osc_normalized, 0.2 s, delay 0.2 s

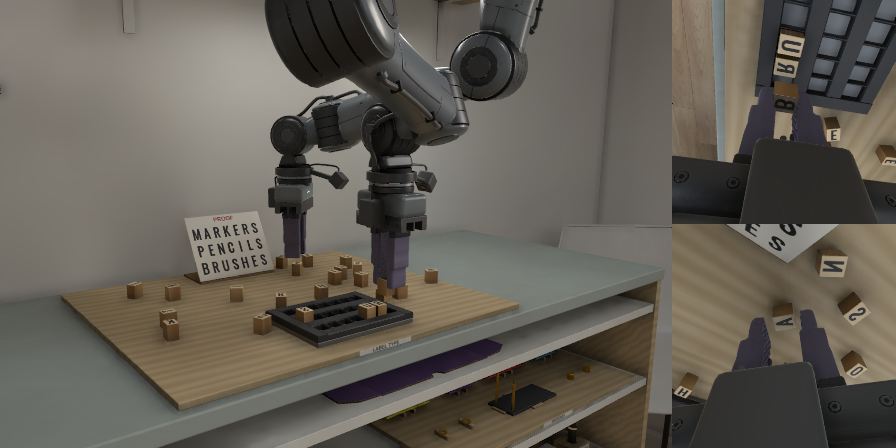R 435 -93 58, 0 0 -100, 67 -74 0, 29. L 142 -61 73, 0 0 -100, 100 0 0, 19. Base. Camera -478 503 296, 79 -59 -17, -60 -80 0

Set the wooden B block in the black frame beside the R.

[0.000, 0.000, 0.000, 0.000, 0.000, 0.000, 0.39, -0.002, -0.004, 0.000, 0.000, 0.000, 0.000, 0.81, 0.000, 0.000, 0.000]
